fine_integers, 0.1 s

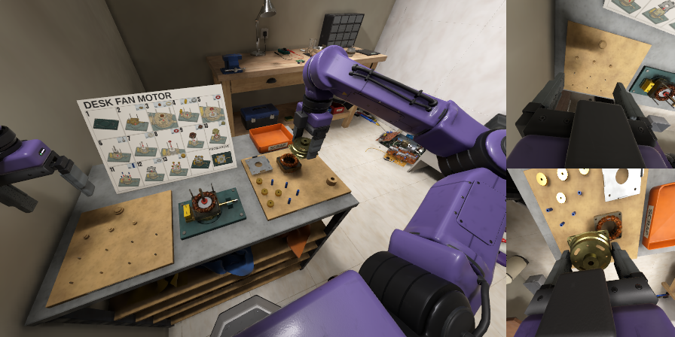R 441 -336 153, 0 1 -100, 100 -7 0, 75. L 478 269 178, 0 0 -100, 0 -100 0, 94. Base. Head -23 46. Camera 124 -32 478, 64 -27 -72, -39 -92 0
44109,-33619,15261,-22906,-21442,-54,7545,47816,26898,17760,31409,-1,-8,9400,0,0,0,-4010,8014

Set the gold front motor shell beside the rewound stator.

44387,-40682,14746,-22933,-21481,53,6547,47821,26924,17756,31411,-2,-6,9400,-17,15,-1,-4001,8015
